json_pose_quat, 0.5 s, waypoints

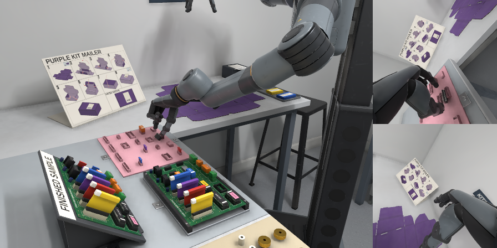R 507 -196 1239, 0 0 -100, 100 0 0, 96, tips 17 -13 122, 29 106 123, 6 107 125, -18 107 121. L 519 323 898, 29 27 -92, -81 58 -9, 24, tips 17 -19 124, 26 -74 125, 6 -44 75, -13 -40 67. Base. Camera 159 1225 1342, 26 -88 -41, -96 -28 0
{"right": {"position": [0.507, -0.196, 1.239], "rotation": [0.000, -0.707, -0.707, 0.000], "gripper": 0.096, "thumb": [0.017, -0.013, 0.122], "index": [0.029, 0.106, 0.123], "middle": [0.006, 0.107, 0.125], "ring": [-0.018, 0.107, 0.121]}, "left": {"position": [0.519, 0.323, 0.898], "rotation": [0.196, -0.456, 0.867, 0.050], "gripper": 0.024, "thumb": [0.017, -0.019, 0.124], "index": [0.026, -0.074, 0.125], "middle": [0.006, -0.044, 0.075], "ring": [-0.013, -0.040, 0.067]}, "base": [0.000, 0.000, 0.000]}

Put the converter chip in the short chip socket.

{"right": {"position": [0.508, -0.196, 1.239]}, "left": {"position": [0.515, 0.320, 0.889], "rotation": [0.463, -0.407, 0.776, 0.132], "thumb": [0.017, -0.020, 0.124], "middle": [0.006, -0.043, 0.075]}}
